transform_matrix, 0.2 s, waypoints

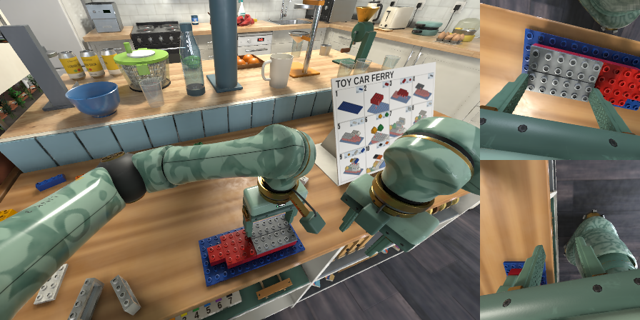R 422 -182 81, 0 0 -100, -75 -67 0, 45. L 440 -12 47, 1 0 -100, -48 88 -1, 89. Base. Head 10 42. Camera 211 15 437, 73 13 -67, 17 -98 0
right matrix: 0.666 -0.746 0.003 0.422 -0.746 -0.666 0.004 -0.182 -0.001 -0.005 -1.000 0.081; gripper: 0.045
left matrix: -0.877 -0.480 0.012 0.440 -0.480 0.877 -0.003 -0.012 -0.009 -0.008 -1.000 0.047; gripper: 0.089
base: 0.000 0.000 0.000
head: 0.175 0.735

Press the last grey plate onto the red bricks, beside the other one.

right matrix: 0.663 -0.748 0.000 0.423 -0.748 -0.663 0.008 -0.181 -0.006 -0.005 -1.000 0.080
left matrix: -0.872 -0.490 0.005 0.440 -0.490 0.872 0.003 -0.011 -0.005 0.000 -1.000 0.031; gripper: 0.079
base: 0.000 0.000 -0.001
